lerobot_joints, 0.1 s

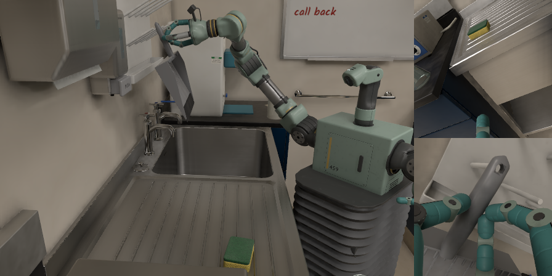R joints 162 46 -121 82 -159 108 -72, 494 -525 514, 66 -73 -17, -73 -68 9, 13, tips 0 -23 145, 5 8 142, -7 8 143. L joints 9 33 62 143 -103 109 -131, 316 305 110, 71 -70 -7, -70 -71 -1, 142, tips 0 82 147, 71 -41 147, -71 -41 147. Torso joints 209. Camera 1189 531 601, -60 -72 -35, -77 64 0
{"right_j1.pos": 162.2, "right_j2.pos": 46.4, "right_j3.pos": -120.8, "right_j4.pos": 82.1, "right_j5.pos": -158.9, "right_j6.pos": 108.2, "right_j7.pos": -72.0, "right_grip.pos": 9, "right_thumb_x.pos": 0.0, "right_thumb_y.pos": -22.9, "right_thumb_z.pos": 145.3, "right_index_x.pos": 5.4, "right_index_y.pos": 8.4, "right_index_z.pos": 141.8, "right_middle_x.pos": -7.1, "right_middle_y.pos": 8.0, "right_middle_z.pos": 142.5, "left_j1.pos": 9.2, "left_j2.pos": 33.2, "left_j3.pos": 62.4, "left_j4.pos": 142.6, "left_j5.pos": -103.2, "left_j6.pos": 108.8, "left_j7.pos": -131.4, "left_grip.pos": 100, "left_thumb_x.pos": 0.0, "left_thumb_y.pos": 82.0, "left_thumb_z.pos": 146.6, "left_index_x.pos": 71.1, "left_index_y.pos": -41.1, "left_index_z.pos": 146.5, "left_middle_x.pos": -71.1, "left_middle_y.pos": -41.1, "left_middle_z.pos": 146.5, "t1.pos": 208.7}

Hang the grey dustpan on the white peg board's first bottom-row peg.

{"right_j1.pos": 161.6, "right_j2.pos": 46.2, "right_j3.pos": -120.6, "right_j4.pos": 81.6, "right_j5.pos": -158.9, "right_j6.pos": 107.7, "right_j7.pos": -71.8, "right_grip.pos": 11, "right_thumb_x.pos": 0.0, "right_thumb_y.pos": 13.0, "right_thumb_z.pos": 120.8, "right_index_x.pos": 4.4, "right_index_y.pos": -15.7, "right_index_z.pos": 132.8, "right_middle_x.pos": 0.9, "right_middle_y.pos": -17.5, "right_middle_z.pos": 128.9, "left_j1.pos": 9.2, "left_j2.pos": 33.2, "left_j3.pos": 62.5, "left_j4.pos": 142.6, "left_j5.pos": -103.2, "left_j6.pos": 108.8, "left_j7.pos": -131.4, "left_grip.pos": 100, "left_thumb_x.pos": 0.0, "left_thumb_y.pos": 82.0, "left_thumb_z.pos": 146.6, "left_index_x.pos": 71.1, "left_index_y.pos": -41.1, "left_index_z.pos": 146.5, "left_middle_x.pos": -71.1, "left_middle_y.pos": -41.1, "left_middle_z.pos": 146.5, "t1.pos": 208.7}
